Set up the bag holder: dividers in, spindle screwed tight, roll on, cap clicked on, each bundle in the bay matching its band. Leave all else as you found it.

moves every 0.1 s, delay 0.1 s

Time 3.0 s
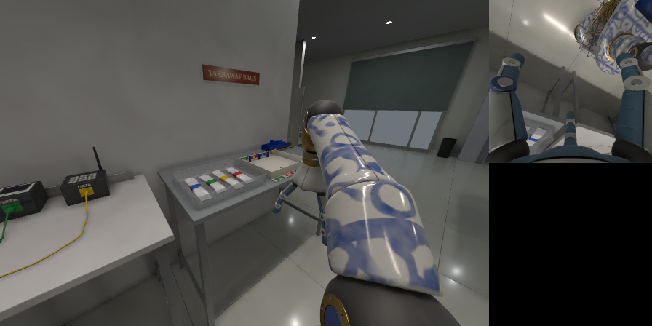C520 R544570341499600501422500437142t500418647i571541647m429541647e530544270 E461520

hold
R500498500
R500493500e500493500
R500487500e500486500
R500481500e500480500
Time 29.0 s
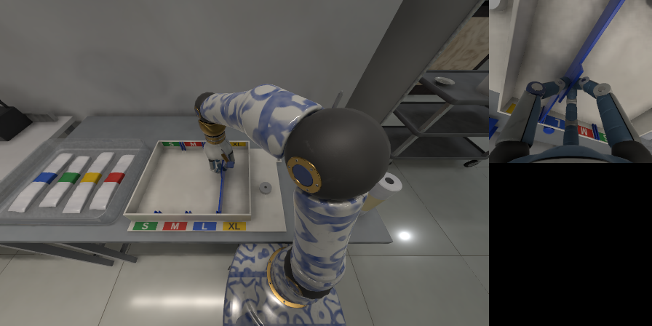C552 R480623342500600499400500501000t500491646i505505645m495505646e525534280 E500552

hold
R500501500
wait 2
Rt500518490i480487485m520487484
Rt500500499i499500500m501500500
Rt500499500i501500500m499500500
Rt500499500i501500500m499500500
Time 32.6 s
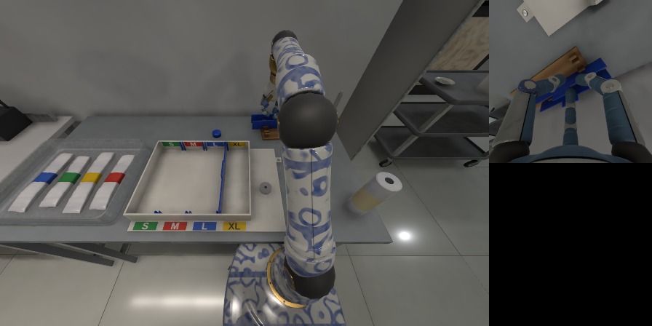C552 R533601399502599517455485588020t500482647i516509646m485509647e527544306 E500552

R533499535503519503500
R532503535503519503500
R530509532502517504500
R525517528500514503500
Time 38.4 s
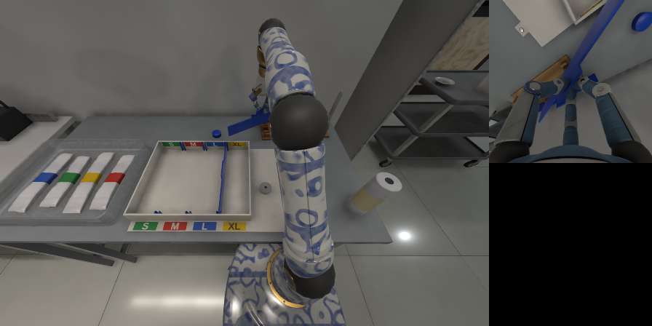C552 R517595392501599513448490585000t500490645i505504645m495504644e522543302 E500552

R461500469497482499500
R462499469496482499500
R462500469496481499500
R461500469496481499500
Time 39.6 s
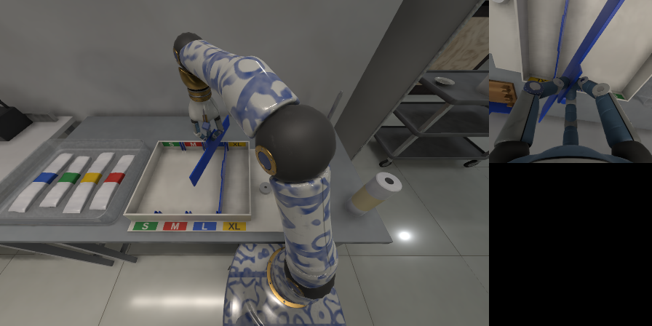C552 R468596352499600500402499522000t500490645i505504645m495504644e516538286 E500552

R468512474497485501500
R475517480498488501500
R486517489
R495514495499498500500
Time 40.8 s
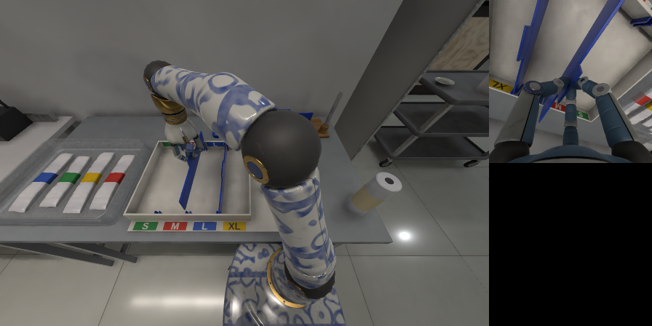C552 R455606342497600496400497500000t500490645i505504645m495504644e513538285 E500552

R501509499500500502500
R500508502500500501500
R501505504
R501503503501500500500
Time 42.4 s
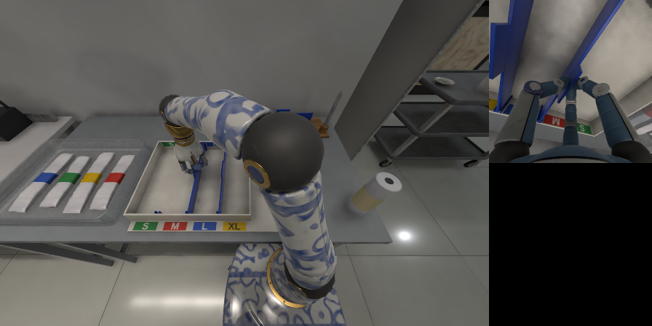C552 R455623341495600501400495500000t500490645i505504645m495504644e512538284 E500552

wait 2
Rt500524484i472483474m526484476
Rt500509496i489493493m510494494
Rt500499500i501500500m500500501
Rt500499500i501500500m499500500
Rt500499499i501500499m499500499
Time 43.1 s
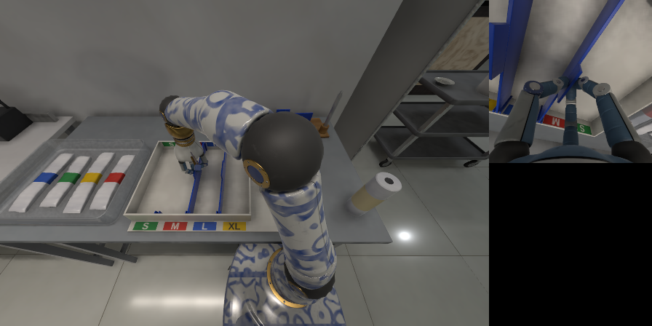C552 R455623342494600501400494500002t500488646i506505646m494505645e512538284 E500552

Rt500499499i501500499m499501499
hold
hold
R500499500t500498500i502501500m498501500
R499494500t500495500i508504500m495502501
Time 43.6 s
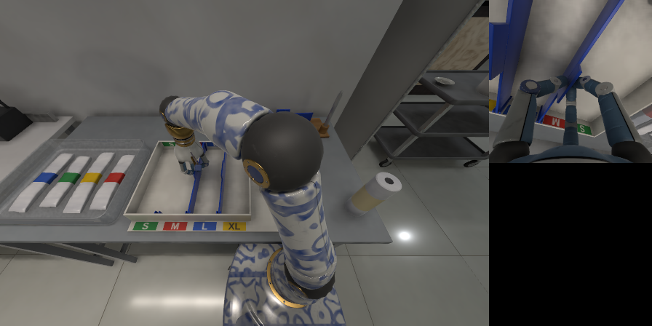C552 R455623341495600501400495500006t500486645i508506646m492506644e512538284 E500552

R499486500t500495501i508504501m494502502
R500472501t500498501i506502501m494502502
R504463504501502500500
R516467516502508500500
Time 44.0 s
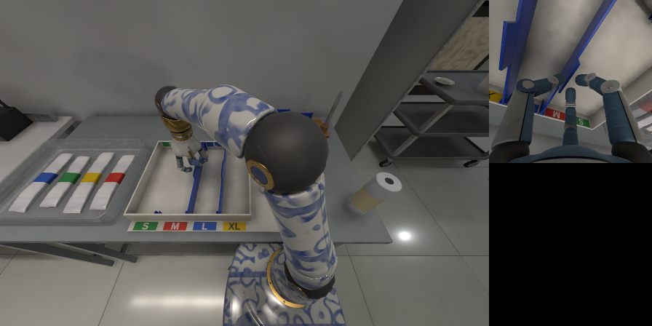C552 R455613342494600502400494501019t500482646i515509646m486508646e514537283 E500552

R529478529503514499500
R538487536503517499500
R540492537504518500500
R540495537504518500500
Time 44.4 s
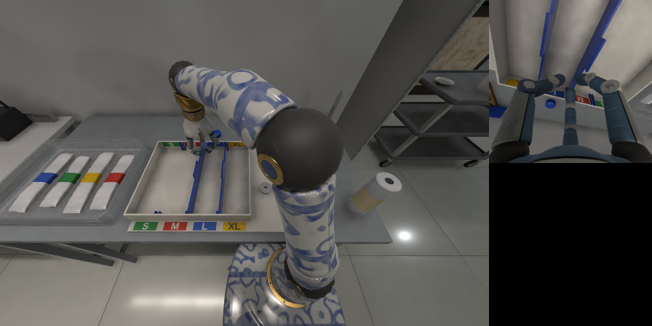C552 R469606356496600507403494523019t500482646i515509646m485509646e518536284 E500552

R540497538504518500500
R540497538505518501500
R540497538505518501500
R540496537505517501500
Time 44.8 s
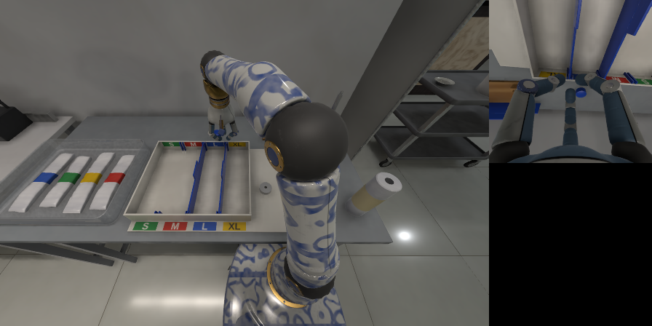C552 R486605372497599514412491547019t500482646i515509646m485509646e520537289 E500552

R539497538505517502500
R539497538505518502500
R539497538505518502500
R540497538505518503500
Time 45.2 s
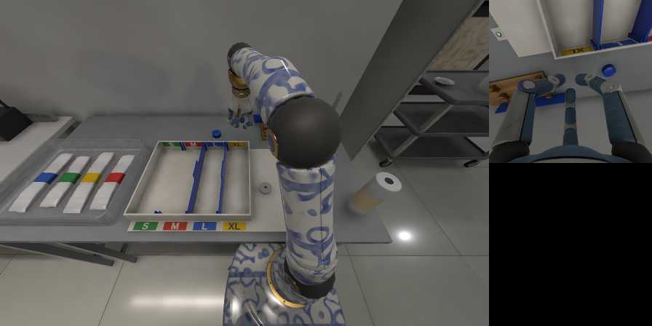C552 R501603386499598520425486565019t500482646i515509646m485509646e521539293 E500552

R540497537506517503500e501510519
R540497537506517503500e501511521
R539497538505518503500
R540497538505518504500
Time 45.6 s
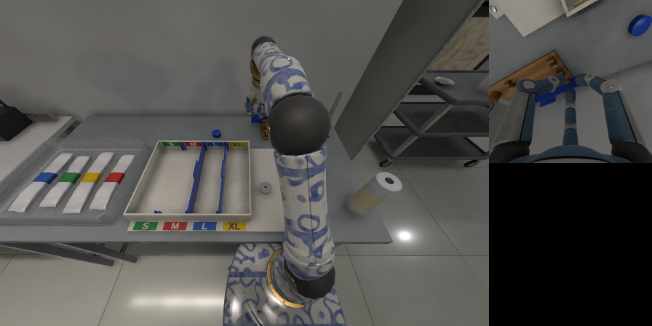C552 R520602404500596528447477582019t500482646i515509646m485509646e523545305 E500552

R541497538506517505500
R540497537506517505500
R540498538506517505500
R540502538505517505500
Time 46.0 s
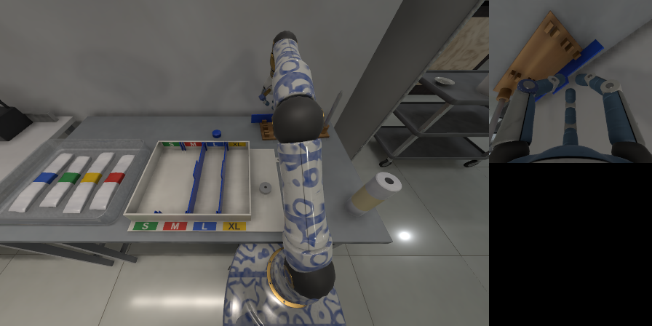C552 R537601419501594534471468590019t500482646i515509646m485509646e528553318 E500552

R539506536504516505500
R532514530502513504500
R523521523500510503500
R512520513499506502500
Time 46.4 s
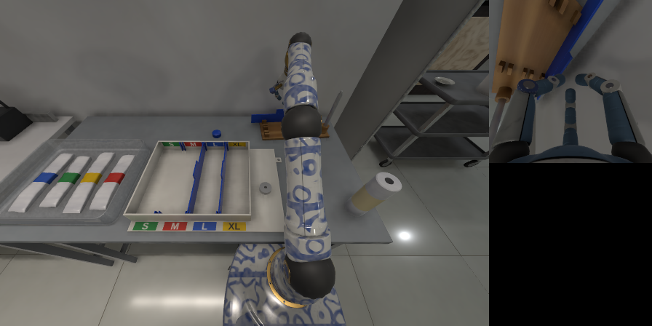C552 R550606432503593535491465593019t500482646i515509646m485509646e538568332 E500552

R504515505499502501500
R500508501
R499505500
hold
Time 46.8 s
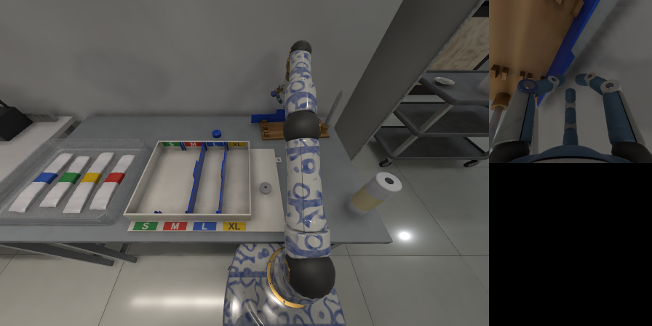C552 R551611433502594535493466594019t500482646i515509646m485509646e538571333 E500552

hold
hold
hold
R500506500499500500500
R500512500
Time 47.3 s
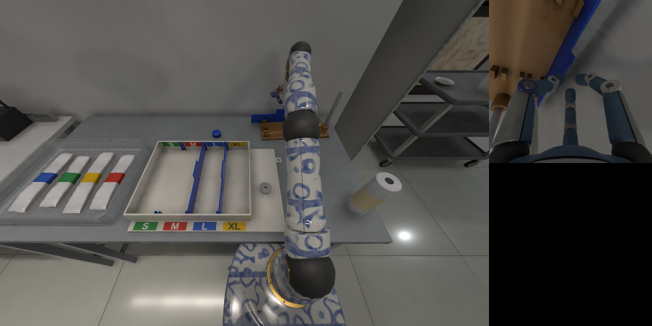C552 R551611433502594535493466594019t500482646i515509646m485509646e538570333 E500552

R501518500498500500500
R501520499
R501518500
R500511500499501500500
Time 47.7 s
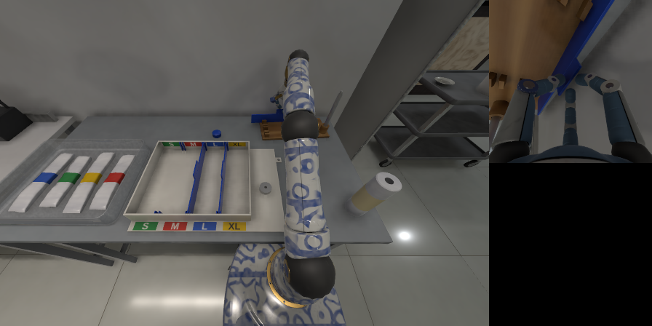C552 R552619433502595532493468594019t500482646i515509646m485509646e537571333 E500552

R500506500
hold
R500501500
Rt500502500i498499500m502499500
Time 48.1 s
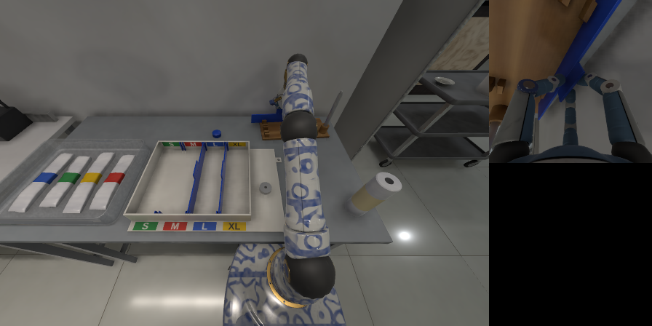C552 R552621433503595532494469595019t500482646i515509646m485509646e537571334 E500552

Rt500504500i496498500m504498500
Rt500504500
Rt500504500i496498500m504497500
Rt500504500i496498500m504497500
Rt500504500i496498500m504497500
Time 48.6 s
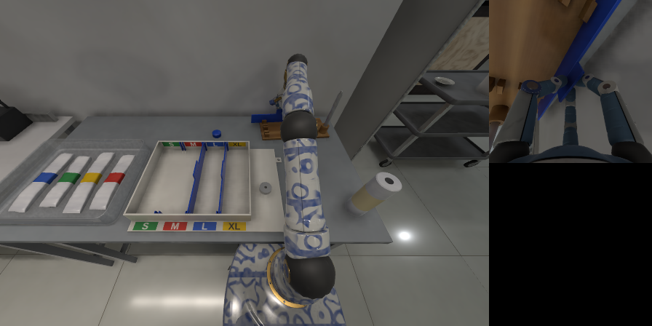C552 R552621433503595532494469595011t500486646i512507646m489507647e537571334 E500552

Rt500499500i496497500m505497500
Ri495497499m506496499
Ri495496500m506496499
Rt500504499i497498498m504497498
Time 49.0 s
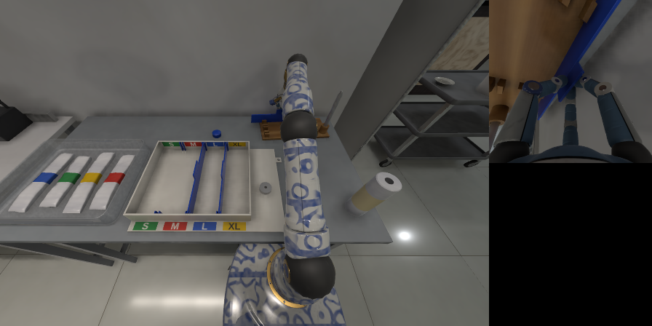C552 R552621433503595532494469595005t500485647i508505647m493504648e537571334 E500552

Rt500508497i493495495m508495494
Rt500512495i488493491m513492491
Rt500512494i487492491m514492490
hold
hold
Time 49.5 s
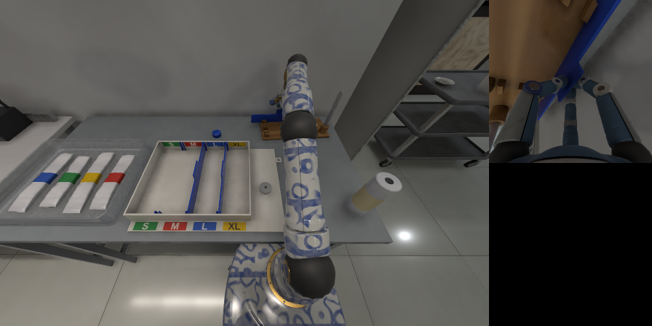C552 R552621433503595531494469595002t500488646i506504646m494504647e537571334 E500552

R500493499
R500487497
R500480496
R500477496
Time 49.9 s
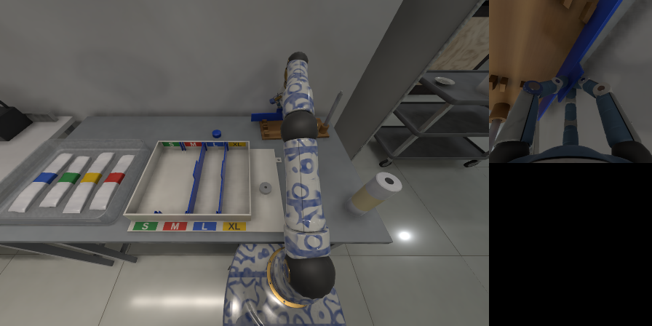C552 R552619433503595532494469595002t500488646i506504646m495504646e537571333 E500552

R501481497
R501488498
R500494499
R500497499
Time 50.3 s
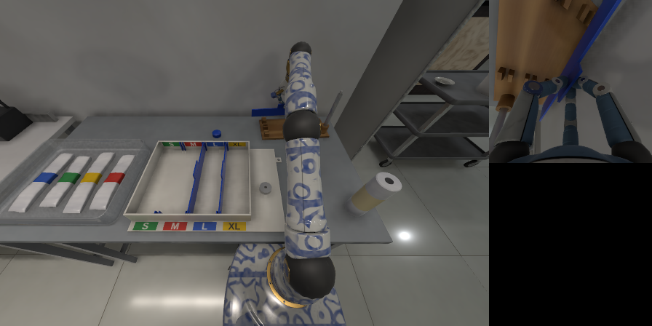C552 R552611431503595532494469595001t500488646i506504646m495504646e539570333 E500552

R500499499
hold
hold
R497494498t500519489i478487483m522487482
R493487496501499500500t500529480i468481468m533481467
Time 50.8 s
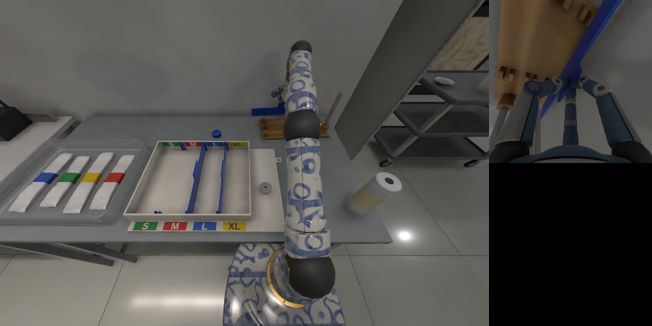C552 R552611431503595531494469595001t500488646i506504646m495503646e538570333 E500552

R485478492t500532477i465480463m536479462
R479472487501498500500i465480463m535479462
R472472482500496499500
R466476477499493498500
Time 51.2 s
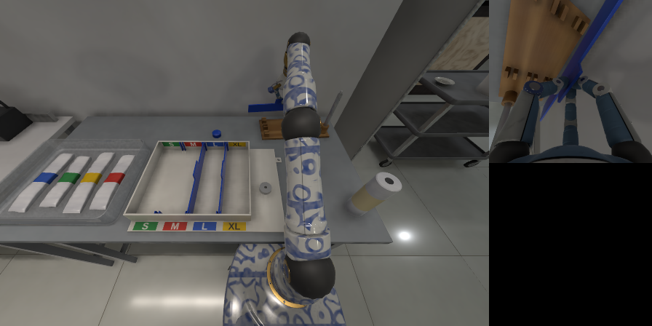C552 R546603428502594533492467594000t500489646i505503645m496503645e536565330 E500552

R461483473498489497500
R458489469497486496500
R456495467496485496500e477478472
R455498467495484497500
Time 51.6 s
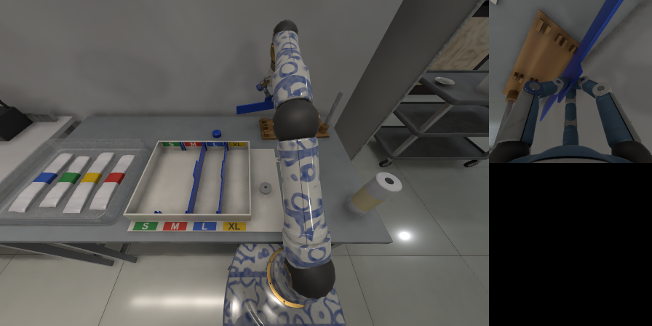C552 R528595416501595531474471592000t500489646i505503645m496503645e524552316 E500552

R455500467495484497500
R456500467495484497500
R456500466495483497500
R456500467495483497500
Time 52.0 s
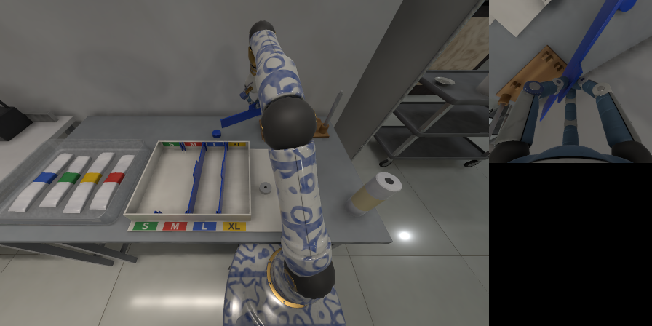C552 R509595402499597525452478585000t500489646i505503645m496503645e519546305 E500552

R456500467496483497500
R456500467496484498500
R456500467495484498500
R456500467495483498500
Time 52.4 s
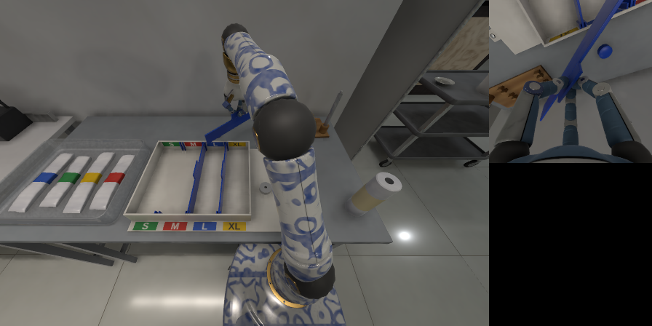C552 R493595390498598520435484574000t500489646i505503645m496503645e516543299 E500552

R456500467496483499500
R457500467496483499500
R456500467496483499500
R455500467496483499500
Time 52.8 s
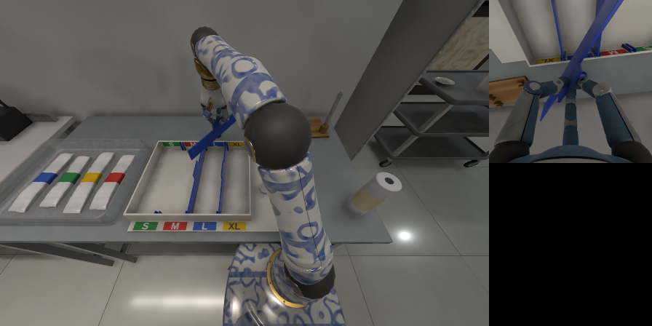C552 R472596374497599513416490554000t500489646i505503645m496503645e511542294 E500552

R456500467496484500500
R457500467496483500500e484505495
R457500468496483500500
R456501467496483501500
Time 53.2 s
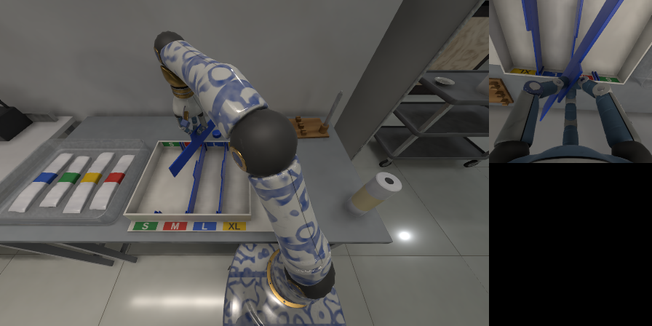C552 R454596360495600507406493532000t500489646i505503645m496503645e505544292 E500552

R456503468496483501500
R458505468497484501500
R463512473497486501500
R472517479498489501500
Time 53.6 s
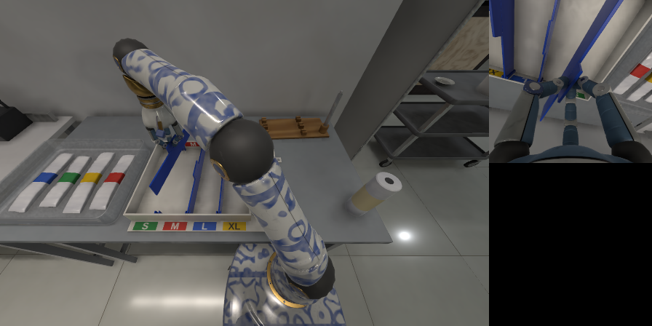C552 R435598346494600501401494510000t500489646i505503645m496503645e498548292 E500552

R485517488499494501500
R494514495499498501500
R500508499
R501505501
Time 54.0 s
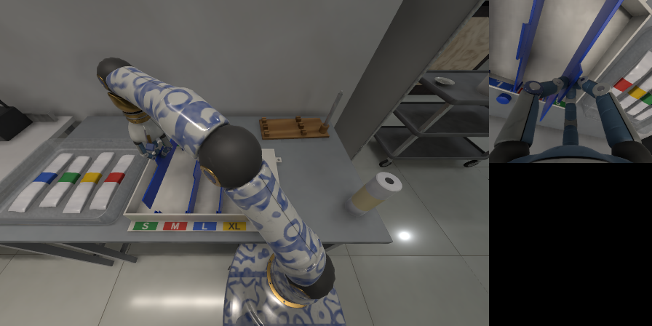C552 R429604342493600498400493502000t500489646i505503645m496503645e496549292 E500552

hold
R500500500
hold
hold
R501503500501500499500
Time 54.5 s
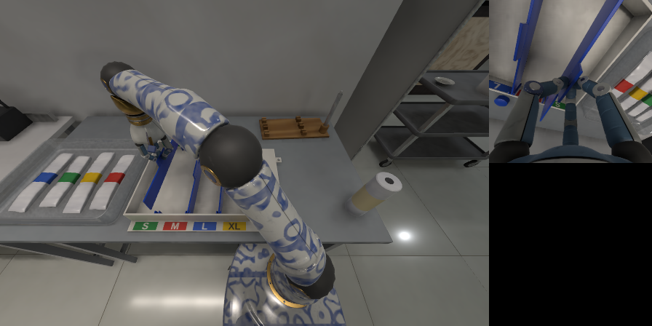C552 R429605342493600498400493502000t500489646i505503645m496503645e496549292 E500552

R502506499502499498500
R502509499
R501509500
R500507503
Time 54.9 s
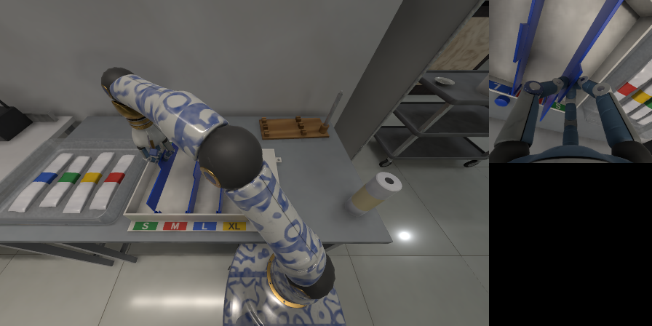C552 R430609342495600500400495501000t500489646i505503645m496503645e496548291 E500552

R500504504
R500503503501500500500
R500504501502500500500
R500506499503500500500
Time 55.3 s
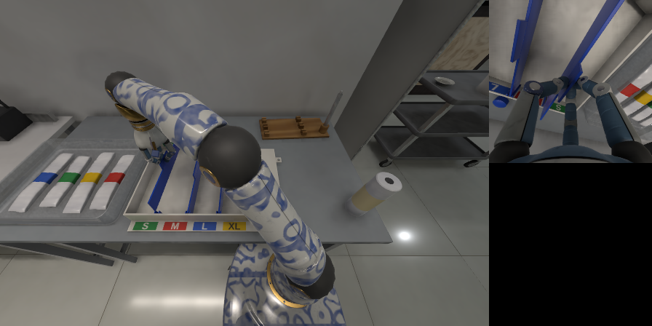C552 R430610343495600500400495501000t500489646i505503645m496503645e496549291 E500552

R501508498503500500500
R501513498503500500500
R500517499
R500519499
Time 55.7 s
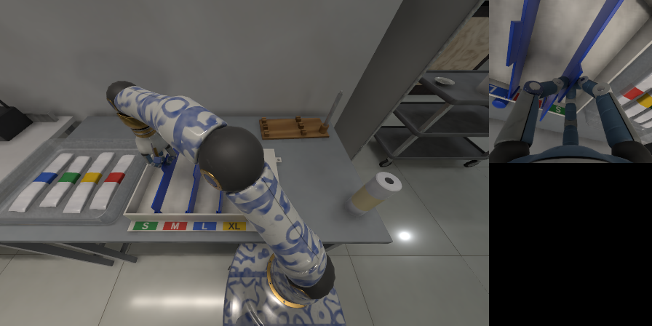C552 R430616342495600505400495501000t500489646i505503645m496503645e497547289 E500552

R501519500
R500515500
R500511500
R500507500
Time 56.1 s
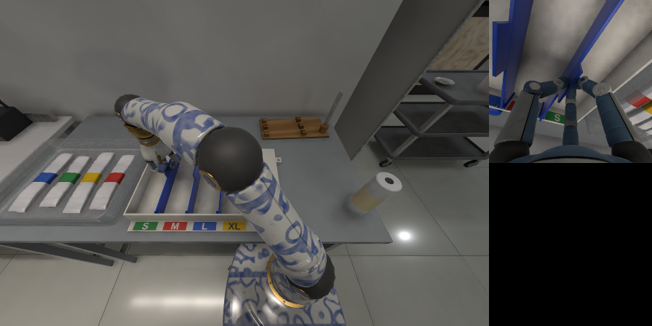C552 R430622342495600505400495501000t500489646i505503645m496503645e496548289 E500552

R501504500
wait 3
R500501500t500517491i480488485m521488484
Rt500501500i499500500m501500500
Rt500499500i501500500m499500500
Rt500499499i501500499m499500499
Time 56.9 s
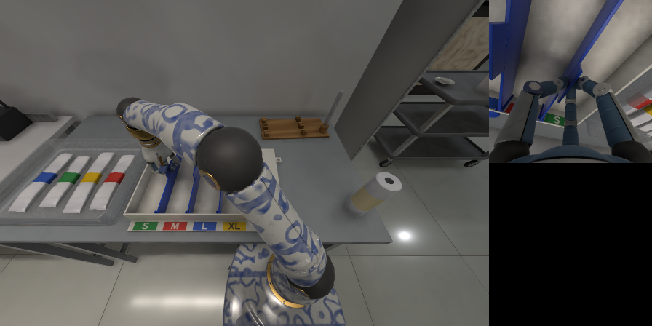C552 R430623342495600505400495501001t500488646i506504646m495504646e496548289 E500552

Rt500499499i501500499m499500499
Rt500498499i502500499m498500499
Rt500498500i501500500m499500500
Rm499500500
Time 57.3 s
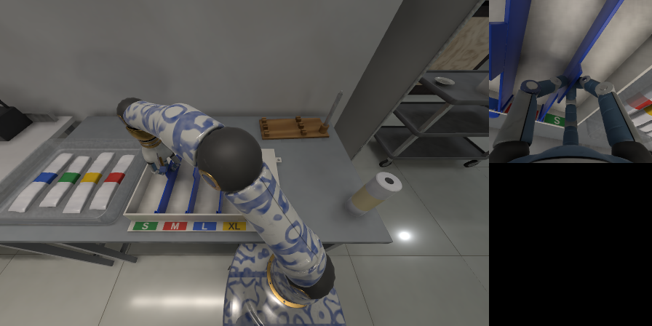C552 R430623342495600505400495501006t500486646i508505645m493505646e496548289 E500552

R500496500t500496501i506503501m493503501
R499490500t500497501m493504501
R499479501t500499501i506503501
R501467501m497502500
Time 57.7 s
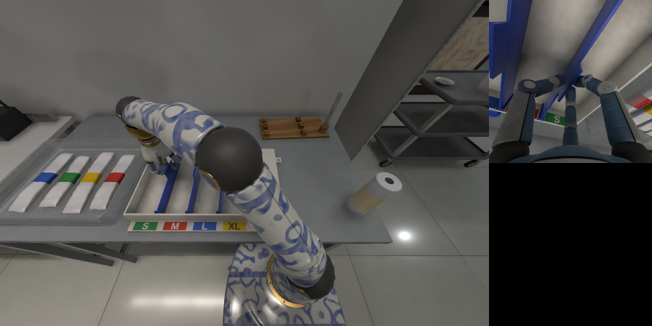C552 R430622342495600505400495501015t500482646i512507646m488507646e496548289 E500552

R512462505501499500500t500496500i506503500m494503500
R529467511502498499500t500489500i510506500m490505500e516488493
R543476516503497497500t500488500i510506500m489506500
R548483517503496497500t500492500
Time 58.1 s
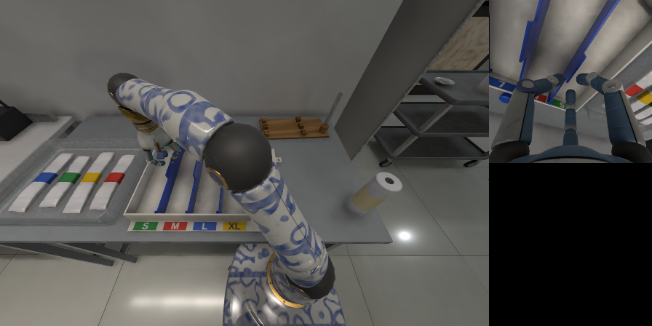C552 R437607345495600507400495499032t500475647i520512646m480512646e503543287 E500552

R550487518503496497500m496502500
R550488519504496497500
R550489519504496496500
R550490518504496496500
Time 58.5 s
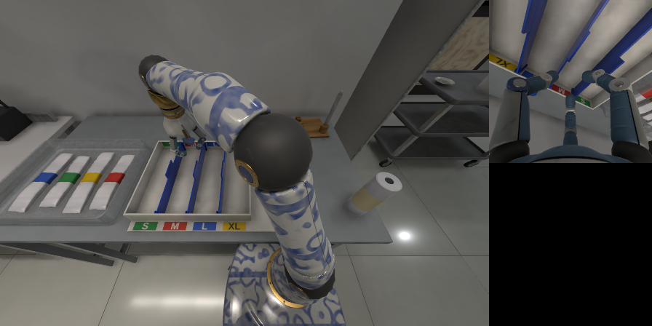C552 R456602352498599511400499494044t500470647i525515646m474515646e511539285 E500552

R551490519503496497500
R551489519503496497500
R550489519504496496500
R549490518504496496500
